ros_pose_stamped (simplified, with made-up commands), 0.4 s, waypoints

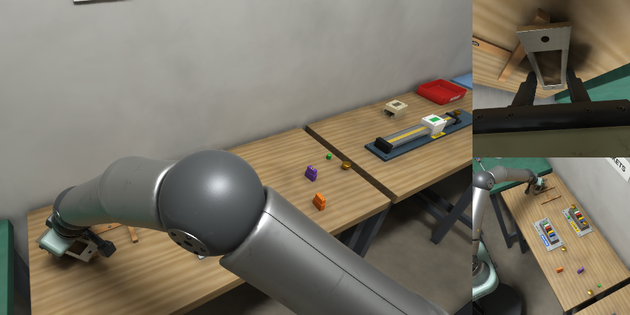R 634 423 24, 47 29 -83, -63 77 -8, 43. Camera 83 303 632, 66 -40 -64, -49 -87 3
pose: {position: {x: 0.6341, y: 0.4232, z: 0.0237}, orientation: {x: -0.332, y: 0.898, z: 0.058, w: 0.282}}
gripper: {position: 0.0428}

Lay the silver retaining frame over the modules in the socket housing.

pose: {position: {x: 0.6331, y: 0.4215, z: 0.0377}, orientation: {x: -0.331, y: 0.898, z: 0.063, w: 0.282}}
gripper: {position: 0.0328}
